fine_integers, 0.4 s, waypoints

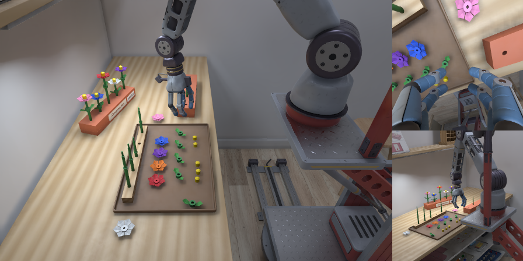R 615 -188 102, -16 6 -98, -39 -92 0, 42, tips 18 -29 147, 18 29 147, -18 29 147, -18 -29 147. Base. Camera 579 683 658, -1 -80 -60, -100 1 1
61539,-18751,10203,-30388,6135,2689,4214,1842,-2880,14687,1842,2935,14690,-1842,2864,14708,-1842,-2867,14682,0,0,0

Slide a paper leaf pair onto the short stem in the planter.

61726,-13931,6440,-27884,12582,2548,4259,1842,-2889,14685,1842,2946,14684,-1842,2875,14702,-1842,-2877,14675,0,0,0
